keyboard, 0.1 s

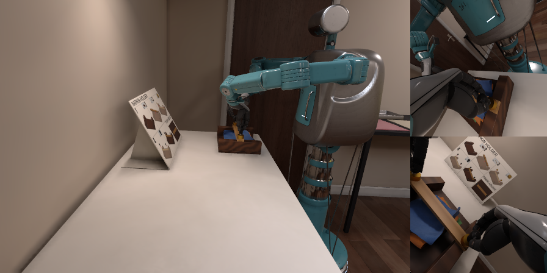R 187 313 1390, 0 100 0, -99 0 -17, 19, tips 14 30 124, 23 64 124, 6 64 124. L 181 312 1153, 0 100 0, -58 0 -81, 18, tips 16 -30 124, 24 -63 125, 6 -63 124. Base. Camera 436, 1 30 95, 100 -4 0

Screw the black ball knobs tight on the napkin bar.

R> e11 x15 L> e11 x15
